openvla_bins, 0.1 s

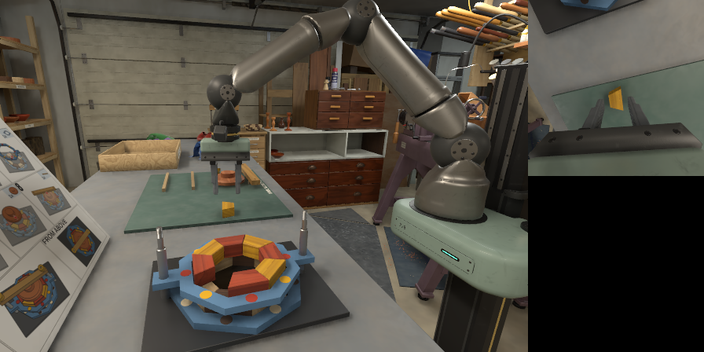R -91 30 674, -1 96 26, -99 2 -11, 42. Base. Camera 293, 1 -96 -27

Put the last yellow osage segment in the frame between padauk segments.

128 129 132 128 127 127 97 128 128 128
